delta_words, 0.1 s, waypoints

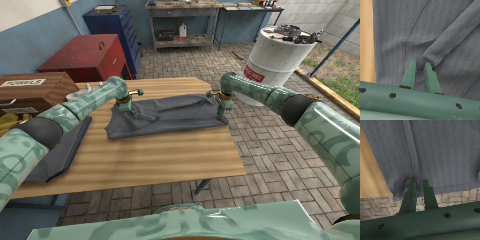R 232 533 458, 1 99 -11, -15 11 98, 14. L -278 519 470, -4 98 21, 16 21 -96, 17. Base. Head -5 52. Camera 1361, 0 79 61, 100 0 0

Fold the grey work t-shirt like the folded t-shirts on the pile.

R left 2 down 2 away 6 tipaway 3 tipleft 1 open 7 L left 1 up 1 away 8 tipaway 1 open 9 B500500500 E495500
